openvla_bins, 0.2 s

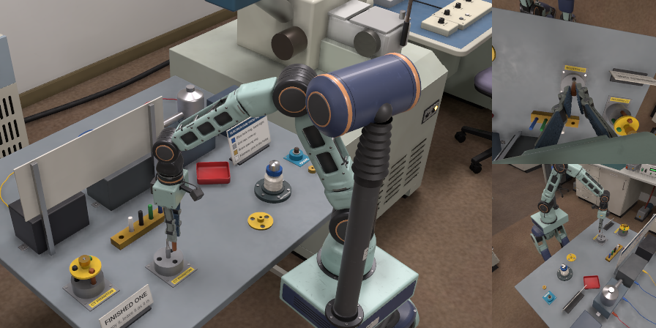R -192 181 1714, -2 80 59, -30 56 -77, 12. Base. Camera 1317, 3 -80 -59

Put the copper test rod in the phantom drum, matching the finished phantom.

128 141 137 128 128 128 0 128 128 128
